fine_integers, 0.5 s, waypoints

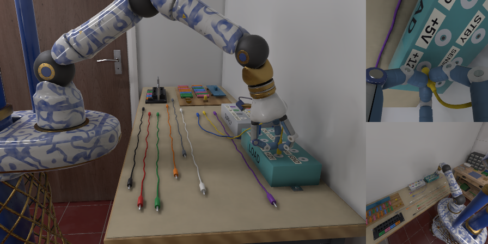R 658 -239 926, 34 0 -94, 94 0 34, 6, tips 0 -8 129, 12 5 134, -12 5 133. Base. Camera 366 -891 1215, 8 95 -31, 100 -8 0
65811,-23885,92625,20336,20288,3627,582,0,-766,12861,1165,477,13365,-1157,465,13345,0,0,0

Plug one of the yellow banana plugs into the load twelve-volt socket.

66056,-23826,94357,20334,20300,3622,1221,0,-1068,13298,1298,792,13275,-1359,799,13247,2,11,2
